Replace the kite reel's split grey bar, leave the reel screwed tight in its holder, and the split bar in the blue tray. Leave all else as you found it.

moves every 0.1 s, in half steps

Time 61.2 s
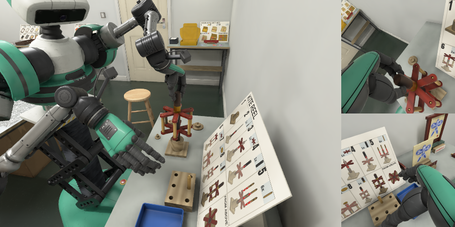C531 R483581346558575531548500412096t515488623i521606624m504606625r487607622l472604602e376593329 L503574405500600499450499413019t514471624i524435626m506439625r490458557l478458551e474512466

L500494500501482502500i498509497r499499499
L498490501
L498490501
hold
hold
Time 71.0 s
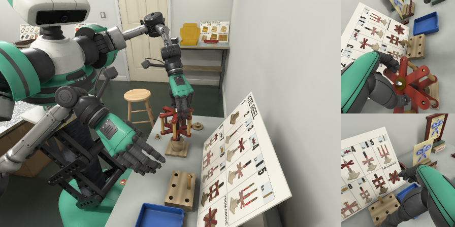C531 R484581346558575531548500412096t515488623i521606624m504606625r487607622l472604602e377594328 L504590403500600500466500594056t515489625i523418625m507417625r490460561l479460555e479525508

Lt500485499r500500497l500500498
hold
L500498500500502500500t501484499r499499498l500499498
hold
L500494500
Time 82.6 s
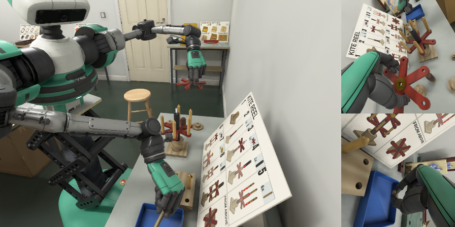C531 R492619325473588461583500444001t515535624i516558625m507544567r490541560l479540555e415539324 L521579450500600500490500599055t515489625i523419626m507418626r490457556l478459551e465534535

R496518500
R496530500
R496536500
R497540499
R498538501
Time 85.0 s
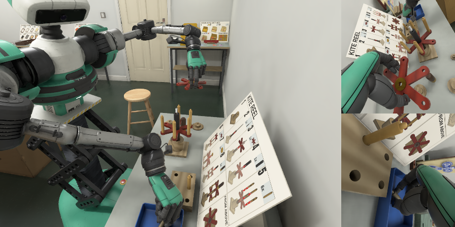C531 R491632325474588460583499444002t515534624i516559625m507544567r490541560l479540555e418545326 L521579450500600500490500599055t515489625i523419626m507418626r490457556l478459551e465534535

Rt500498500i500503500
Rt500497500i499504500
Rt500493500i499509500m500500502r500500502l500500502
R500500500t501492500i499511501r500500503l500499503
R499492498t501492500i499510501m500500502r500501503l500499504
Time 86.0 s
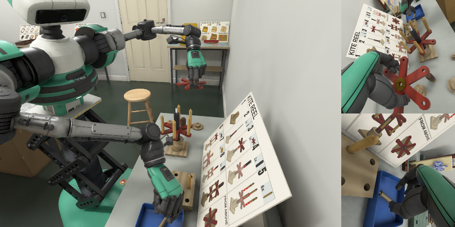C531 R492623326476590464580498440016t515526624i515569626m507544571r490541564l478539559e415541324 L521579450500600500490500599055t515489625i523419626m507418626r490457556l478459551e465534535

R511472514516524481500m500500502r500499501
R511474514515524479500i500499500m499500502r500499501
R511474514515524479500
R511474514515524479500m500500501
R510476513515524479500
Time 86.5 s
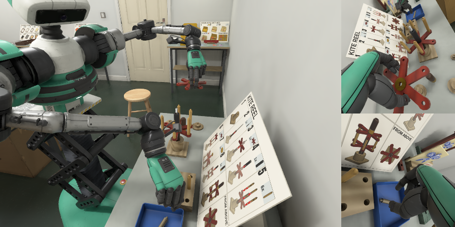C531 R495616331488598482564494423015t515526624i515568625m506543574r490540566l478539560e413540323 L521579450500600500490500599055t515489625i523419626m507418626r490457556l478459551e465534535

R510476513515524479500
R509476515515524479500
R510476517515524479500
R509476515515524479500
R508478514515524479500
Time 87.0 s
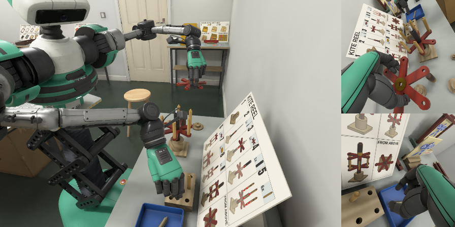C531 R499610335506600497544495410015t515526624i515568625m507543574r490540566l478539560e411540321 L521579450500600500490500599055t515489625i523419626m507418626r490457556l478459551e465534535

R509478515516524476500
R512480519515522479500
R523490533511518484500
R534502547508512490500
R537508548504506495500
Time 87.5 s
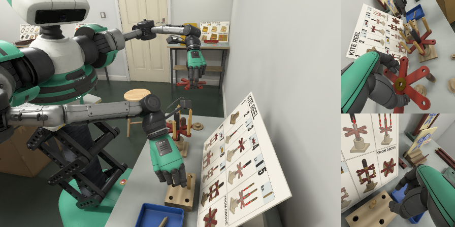C531 R503606342522597506528499404015t515526624i515568625m507543574r490540566l478539560e414542324 L521579449500600500490500599055t515489625i523419626m507418626r490457556l478459551e465534535

R529510539
R516506523
hold
hold
hold
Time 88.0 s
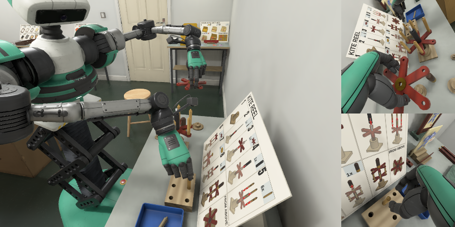C531 R509608349523597507526500404015t515526624i515568625m507543574r490540566l478539560e419543327 L521579450500600500490500599055t515489625i523419626m507418626r490457556l478459551e465534535

hold
hold
R499508503503500498500
R499520503506500499500t500502500i500498500
R501528502506498499500i500496499l501500499
R502530503504498500500t500504499i500495499m500500497r500501498l501500497
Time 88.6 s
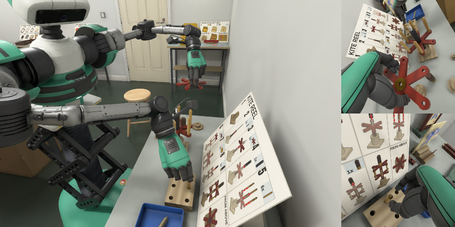C531 R509611349524597510527503404012t515527624i515566625m507543574r490540566l478539560e419545327 L521579450500600500490500599055t515489625i523419626m507418626r490457556l478459551e465534535

R505528504t499500500i500499500m500500501r500501500l501500500
R505526504t500503499i500497499m500500499r500500499l500500499
R504520502t500499501i500502501m500500502r500500501l500500501
R503512501t500501500i500498500m500501500
Rt500502500i500497500m500500498r500500498l500501499
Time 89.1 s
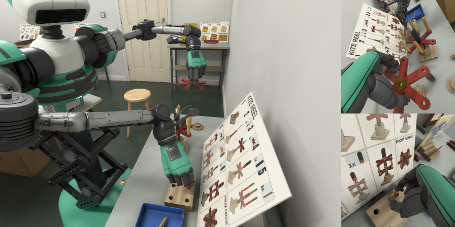C531 R510617350524596511527504404010t515529624i515564625m507543574r490540565l479539559e420548328 L521579450500600500490500599055t515489625i523419626m507418626r490457556l478459551e465534535

Rt500499500i500501500m500500501r500500501l500500501
hold
hold
Rt500502500i500498500
Rt500504500i500496500
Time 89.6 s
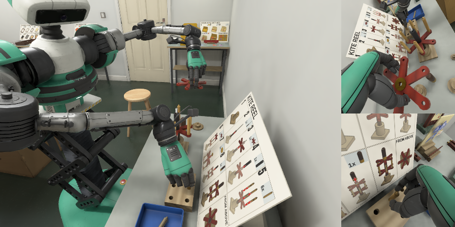C531 R510618350524596511527504404009t515529624i515563625m507543574r490540566l479539560e420548328 L521579450500600500490500599055t515489625i523419626m507418626r490457556l478459551e465534535

Ri500496500
Rt500504500i500496500
Ri500496500
Rt500503500
Ri500499500
Rt500503499i501496499m500500499r500500499l500500499
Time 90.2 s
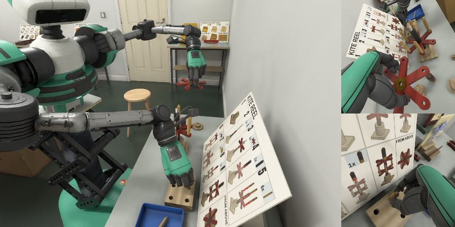C531 R510618350524596511527504404002t515534624i516559626m507543574r490540566l479539560e420548328 L521579450500600500490500599055t515489625i523419626m507418626r490457556l478459551e465534535

Rt500503499i501495498m500500497r500500497l500500497
Rt500504499i501494498l501500497
Rt500505499m500500497r500500497
Rm500500497r500500497l501501498
Rt501505499m500500497
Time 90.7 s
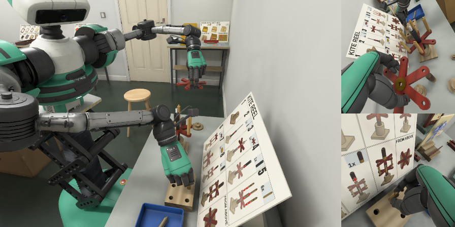C531 R510618350524596511527504404001t515534624i516557625m507544570r490540562l479539556e420548328 L521579450500600500490500599055t515489625i523419626m507418626r490457556l478459551e465534535

Rm500500497r500501498l500501498
R500496500
R500490500
R500480500
R499470498
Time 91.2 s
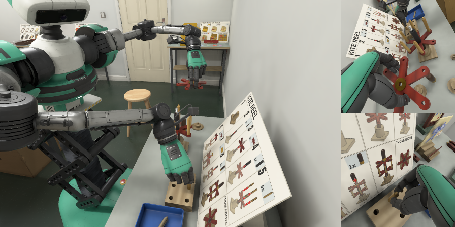C531 R510616350524596511527504404001t515534624i516558625m507544568r491541560l479540554e420547328 L521579450500600500490500599055t515489625i523419626m507418626r490457556l478459551e465534535

R500456500
R500446500
R500432500
R500426500e493462497
R500438500
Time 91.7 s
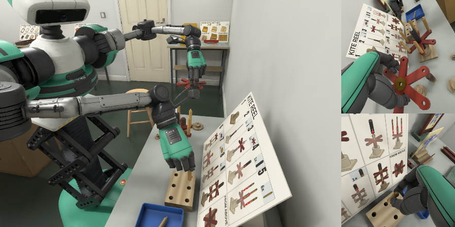C531 R510600350524596511527504404001t515534624i516558625m507544568r491541560l479540554e418540327 L521579450500600500490500599055t515489625i523419626m507418626r490457556l478459551e465534535

R500460500
R500482500
hold
hold
hold
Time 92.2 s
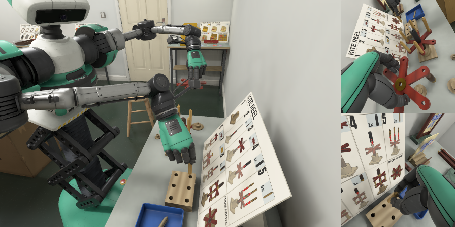C531 R510595350524596511527504404001t515534624i516558625m507544568r491541560l479540554e418537327 L521579450500600500490500599055t515489625i523419626m507418626r490457556l478459551e465534535

R499496506500498500500
R496492512500492500500
R492484521500484500500
R490476530502476499500
R488468538502470499500
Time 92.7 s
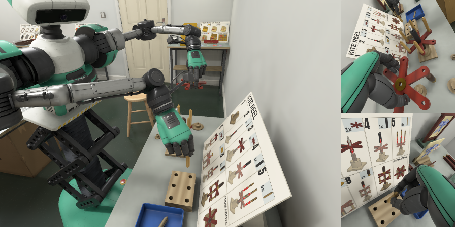C531 R509591355523596514540504409001t515534624i516558625m507544568r491541560l479540554e416536326 L521579450500600500490500599055t515489625i523419626m507418626r490457556l478459551e465534535

R487464543500464500500
R487464548501462502500
R489466547501462502500
R489464547503464501500
R486464546503464501500
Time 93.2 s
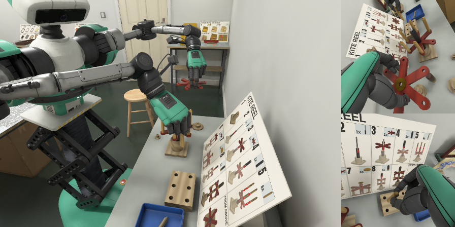C531 R505582368515596522568505427001t515534624i516558625m507544568r491541560l479540554e413533323 L521579450500600500490500599055t515489625i523419626m507418626r490457556l478459551e465534535

R486464546502462499500
R486464546500462500500
R487464548500464500500i500496499
R487464548503464501500
R489466547503462501500
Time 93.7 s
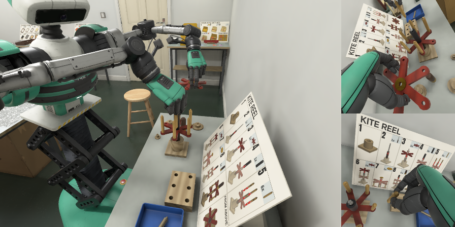C531 R501573381507596526589506455001t515535624i516558625m507544568r491541560l479540554e411530323 L521579450500600500490500599055t515489625i523419626m507418626r490457556l478459551e465534535

R489464547503462501500
R487464548500464500500
R487466551500464500500
R485472559501470502500
R481480568503478501500e517486516
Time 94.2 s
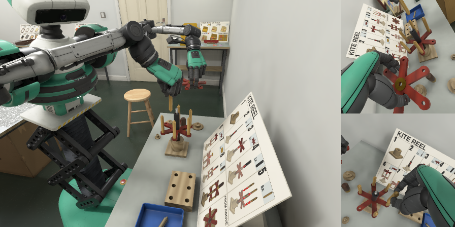C531 R497565395498596527599506484001t515535624i516558625m507544568r491541560l479540554e413529325 L521579450500600500490500599055t515489625i523419626m507418626r490457556l478459551e465534535

R475490586502488499500e525478525
R472504592e535484535
R479522572e531498528
R487534543e517506513
R492548517
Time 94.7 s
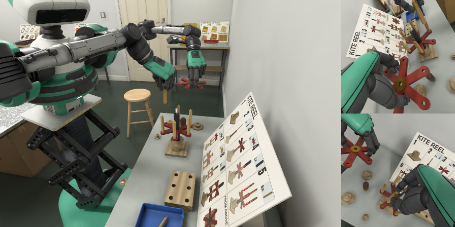C531 R492570413498596527599506488001t515535624i516558625m507544568r491541560l479540554e420526331 L521579450500600500490500599055t515489625i523419626m507418626r490457556l478459551e465534535

R498556504
R499558498
R500558500
R498552501
R498546501500498500500
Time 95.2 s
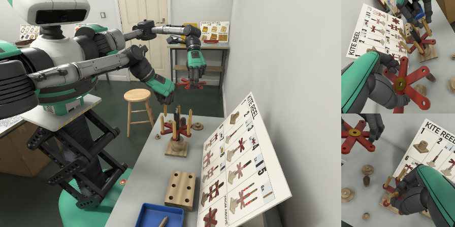C531 R492583413498596527599506488001t515535624i516558625m507544568r491541560l479540554e422532331 L521579450500600500490500599055t515489625i523419626m507418626r490457556l478459551e465535535

R497534499
R499520498
R500508500
hold
hold
R500502500
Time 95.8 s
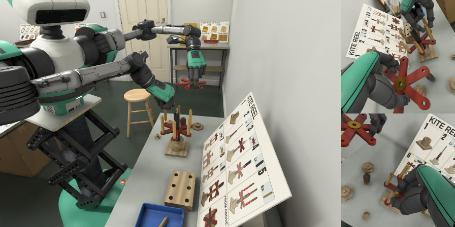C531 R492588413497596527599506488001t515535624i516558625m507544568r491541560l479540554e422535331 L521579450500600500490500599055t515489625i523419626m507418626r490457556l478459551e465535535

R500504500499500498500
R500508500498500497500
R498510501498500497500
R498510501
R500508500499500498500
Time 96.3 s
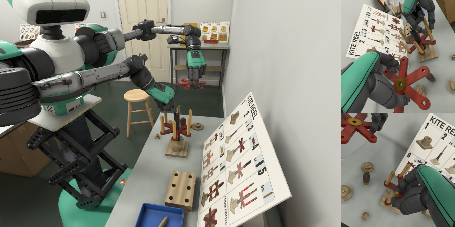C531 R492591413499597526599504488001t515535624i516558625m507544568r491541560l479540554e422536331 L521579450500600500490500599055t515489625i523419626m507418626r490457556l478459551e465535535

hold
hold
hold
R497498499499500498500
hold
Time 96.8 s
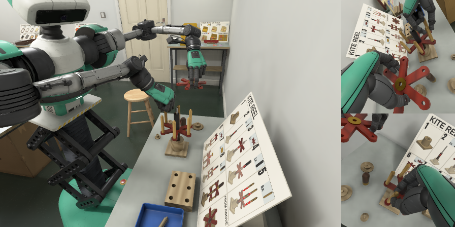C531 R492591413500597525599503488001t515535624i516558625m507544568r491541560l479540554e422536331 L521579450500600500490500599055t515489625i523419626m507418626r490457556l478459551e465535535

R497502499
hold
R500504500
hold
R498502501
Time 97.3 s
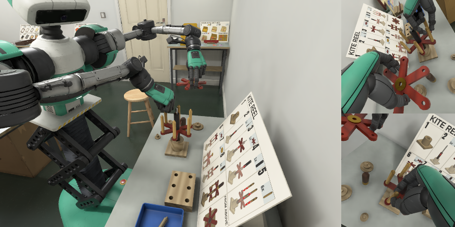C531 R492592413500597525599503488001t515535624i516558625m507544568r491541560l479540554e422536331 L521579450500600500490500599055t515489625i523419626m507418626r490457556l478459551e465535535

R498500501
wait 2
R500502500
R500504500
R500504500498500501500
R500504500t501504499i500497499
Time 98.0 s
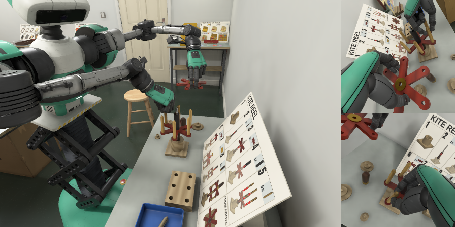C531 R492593413500597525599503488001t515535624i516558625m507544568r491541560l479540554e422537331 L521579450500600500490500599055t515489625i523419626m507418626r490457556l478459551e465535535

Rt500501500i500499500
Rt500499500i500501500
Rt500499500i500501500
Rt500498500i500502500
Rt500497500i500503500
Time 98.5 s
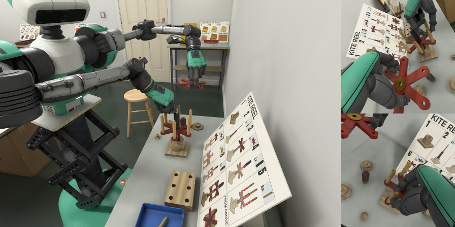C531 R492593413500597524599503488004t515532624i516560626m507544568r491541560l479540554e423537331 L521579450500600500490500599055t515489625i523419626m507418626r490457556l478459551e465535535

Rt500495500i499506500m500500501r500500501l500500501
Rm500500502r500500502l500499502
R500498500r499500503l500499504
R500492500m499500502l500499503
R500486500m499500502r500500502
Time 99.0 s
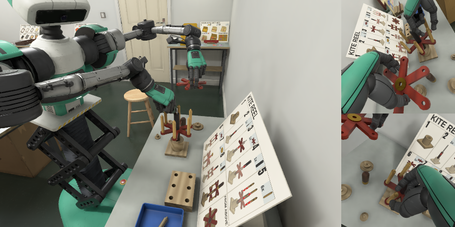C531 R492592413500597524599503488011t515528624i515565626m506544570r490541564l478539558e423536331 L521579450500600500490500599055t515489625i523419626m507418626r490457556l478459551e465535535

R498474501m500500502r500500502l500500502
R500460500m500500502 L499498498
R500450496502502499500m500500502r500499501 L496498493
R499452487502504499500t500498500i500502500m500500502r500499501 L492498484500498500500
R493466455507510496500t500492500i500507500m500500502e462490469 L486500466500496500500
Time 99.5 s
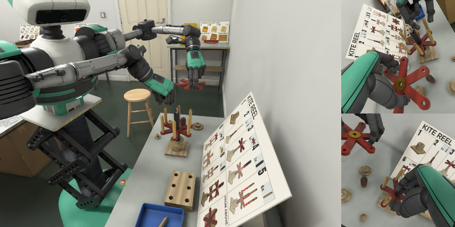C531 R492582411501597526599502486013t515527624i515567626m506543573r490540566l478539560e421532330 L520579447500600500489500599055t515489625i523419626m507418626r490457556l478459551e465534535

R487484421515516493500t500492500i500508500e431502446 L481500450500492500500
R485494399519522493500t500494500e410516433 L475498436500490500500
R483498393521524492500 L470496425500490500500
R483500393520524490500 L468498421500488500500
R483500393518524491500 L469498423500488500500
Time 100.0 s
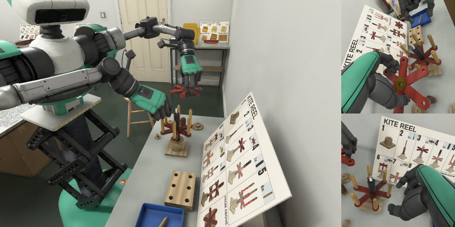C531 R488580384516590540594498466024t515520624i515574626m506543574r490540566l478539560e398537315 L513579428499600500479499598055t515489625i523419626m507418626r490457556l478459551e470531527

R485500392518524491500 L469498423500488500500e522476456
R485500392518524491500 L469498423499488498500e522474451
R483500393518522491500 L469498423499488498500e520472448
R484498397518522491500 L470498425498488501500e518470442
R486502408518522491500 L475506436498490501500e515478448
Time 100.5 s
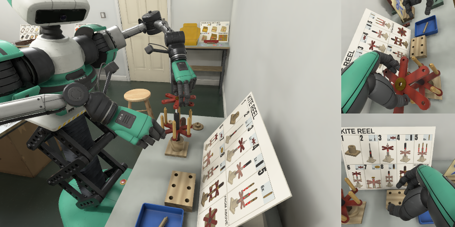C531 R485580356533580550585498447024t515520624i515574626m506543574r490540566l478539560e372542309 L505579408499600500469500595055t515489625i523419626m507418626r490457556l478459551e476524514

R490502422515518493500 L482512452500492500500
R493498446510512496500 L491514475
R496500467506508499500 L497516495
R499500487
hold
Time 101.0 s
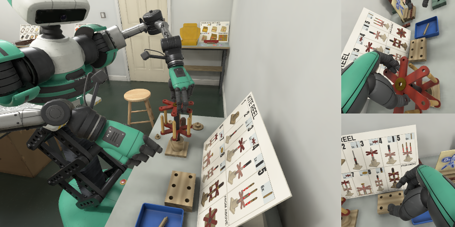C531 R484580346539575553580500440024t515520624i515574626m506543574r490540566l478539560e363544310 L504582403499600500466500594055t515489625i523419626m507418626r490457556l478459551e478523508

R499498498
hold
L500500500
L500502500
L500506500497500499500
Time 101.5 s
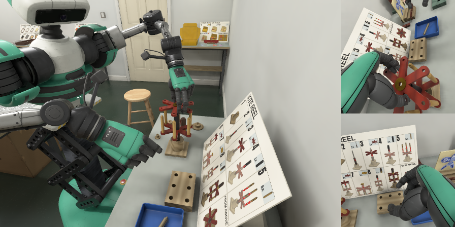C531 R484580345539575553580500440024t515520624i515574626m506543574r490540566l478539560e363544310 L504583403499600500467500594055t515489625i523419626m507418626r490457556l478459551e478523508

L500510500
L498512501
L500512500
L500514500
L500514500
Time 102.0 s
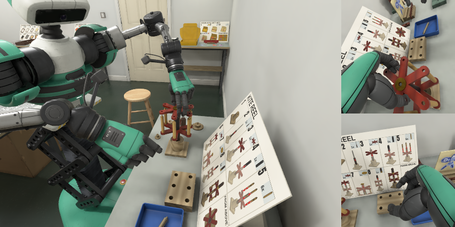C531 R484580345539576553580500440024t515520624i515574626m506543574r490540566l478539560e363544310 L504586403500600499467501594055t515489625i523419626m507418626r490457556l478459551e478524508

L497514499
L498510501
L500508500
L500508500
L500508500
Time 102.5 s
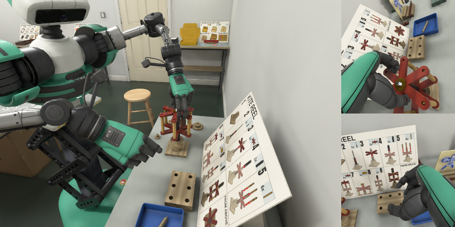C531 R484580346539576553580500440024t515520624i515574626m506543574r490540566l478539560e363544310 L504589403500600499467501594055t515489625i523419626m507418626r490457556l478459551e479526508

L500506500
L500504500
hold
hold
L500502500500498500500t500492499i500504499m500504499
Lt500501500i500501500m500501500
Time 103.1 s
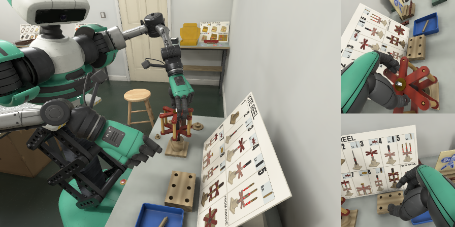C531 R484580346539576553580500440024t515520624i515574626m506543574r490540566l478539560e363544310 L504590403500600499466501594056t515490624i523419625m507418625r490457556l478459551e479526508

Li500499500m500499500
Lt500501500i500498500m499498500
Lt500501500i500497500m499497500
L500500500t500502500i501497500m499497500
L500490500t500506500i501493500m500493500r500502504l500501502
L500478500i501493500m500493500l500502505
L499460503i501496500m500496500r500502507l500501504
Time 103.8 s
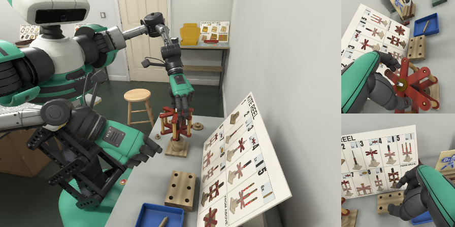C531 R484580346539576553580500440024t515520624i515574626m506543574r490540566l478539560e363544310 L504589403500600499466501594069t515495624i523412626m507411626r490458558l478459552e479525508

L500452507500496500500t500496500i501503500m499504500r500501507l501501506e491480508
L505460520500488500500t500489500i500510500m499510500e485474518
L509476537500478500500t500487500i500512500m500512500r500500503e483482529
L512486549500470500500t500498500i500501500m500501500
L512498558503466501500t501494500i500502500m500503500r500500499l500500499
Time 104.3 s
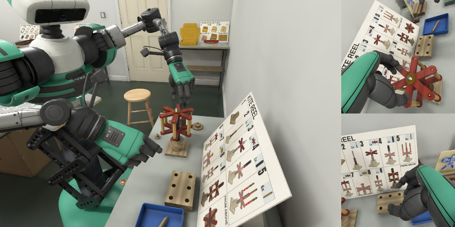C531 R484580345539575553580500440024t515520624i515574626m506543574r490540566l478539560e363543310 L505580410500600499452501588052t515486624i524420626m506419626r490460566l479461559e475521514

L513498560503464501500t500498500i500504500m500504500r499500500l500500501
L513500560502464499500t500496500i500505500r500500501
L512500558502464499500t500497500i500502500r500500501l500500501
L512504558502464499500t501491499i500504499m500504499r500500498l500500498
L512512554500468500500t500499500i500501500m500501500r500500499l500500499e481508530
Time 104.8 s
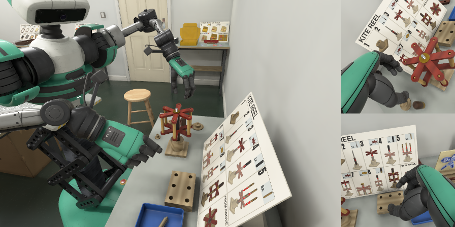C531 R484580346539575553580500440024t515520624i515574626m506543574r490540566l478539560e363543310 L509580426501600499426501567042t515481624i524424625m506424625r490460566l478461560e469522526

L510528548501474502500t500502500e485510526
L510546539503480501500r500500501e493516519
L507564534502486499500m500499500
L505582527e503546512
L504592521500498500500
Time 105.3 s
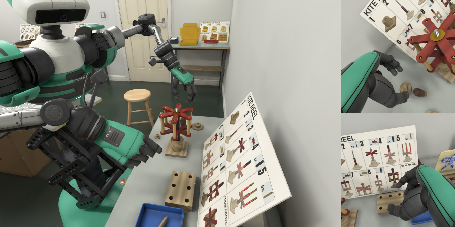C531 R484580345539575553580500440024t515520624i515574626m506543574r490540566l478539560e363544310 L511594436501600500416501554044t515482624i524424626m506424625r490460566l478461559e467529531

L502588515
L503574512
L501552509e502528503
L499532506e500524504
L500514504
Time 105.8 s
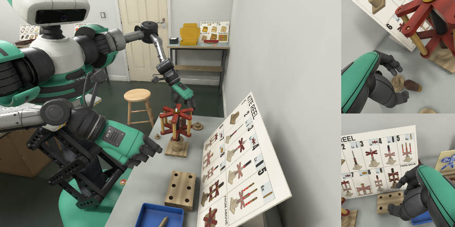C531 R484580345539576553580500440024t515520624i515574626m506543574r490540566l478539560e363544310 L512611439500600500416500554044t515482624i524424626m506424625r490460566l478461559e468537532

hold
L500500500
hold
Lt500497500i500503500m500503500
L500508500t500496500
L499516498t500498500
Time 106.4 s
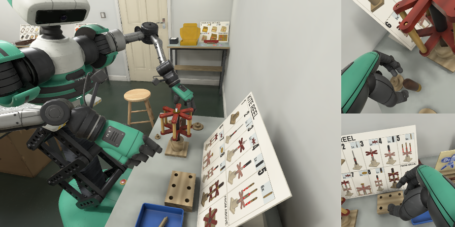C531 R484580346539576553580500440024t515520624i515574626m506543574r490540566l478539560e363544310 L512613440500600500416500554039t515480624i524426626m506426625r490460566l478461559e468538532

L497526499t500496499i500503499m500502499
L497532499t500498500i500503500m500503500
L498534501501500502500t500498500i500502500m500502500
L500530500t500494499i499503499m500503499r500500498l501500499
L501524502t500499500i500501500m500501500r500500501l501500500
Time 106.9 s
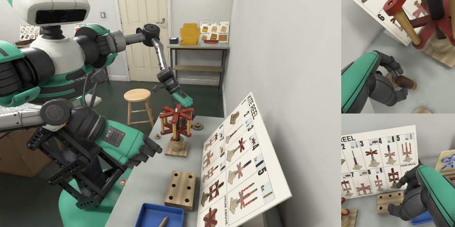C531 R484580346539576553580500440024t515520624i515574626m506543574r490540566l478539560e363544310 L512622440499600500416499554029t515475624i523431625m506430625r490460565l479461559e470541530

L500514500t500501500i500499500r500500501
Lm500499501r500500501l500500501
L500500500
Lt500499500i500502500m500503500
Lt500493501i500508501m500509500
Lt500499500i500501500m500501499
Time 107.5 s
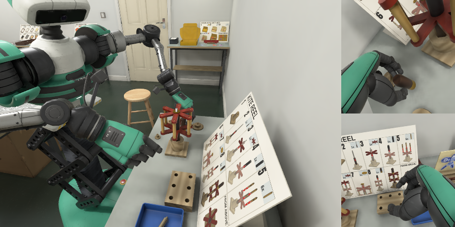C531 R484580346539576553580500440024t515520624i515574626m506543574r490540566l478539560e363544310 L512623440500600500416500554027t515475624i524432626m506433626r490460566l479461560e470541529

Lt500494499i500502499m500503499r500500499l500500499
Lt499500500i500502500m500505500r500500499l501500500
Lt500502500i500499500m500504500r500500501
Lt500501500i500499500m500499500r500500501l500500501
Lt501493498i500502499m500500499r500500499l500500499
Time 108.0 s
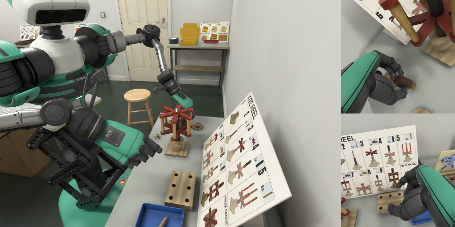C531 R484580346539576553580500440024t515520624i515574626m506543574r490540566l478539560e363544310 L512623440500600500416500554025t515474624i524433625m506436625r490460566l479461560e470541529

Lt501488498i499505499m500503499r500500497l500500497
Lt500493499i499503500m500503499
Lt500494499i499504499m500504499r500500497l501500497
Lt500493499i500505499r500500497
Lt501492498m500505498r500500497l501499498
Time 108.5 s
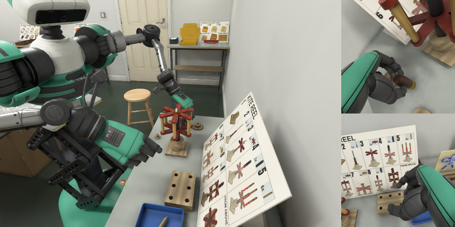C531 R484580346539576553580500440024t515520624i515574626m506543574r490540566l478539560e363544310 L512623440500600500416500554021t515471624i523434625m506437625r490460562l479461556e470541529

Lt501491498i500505499r500500497l500499498
Lr500500497l500500498
Ll500500498
L500494500500496500500i499505499r500499498l500499498
L500486500500492500500
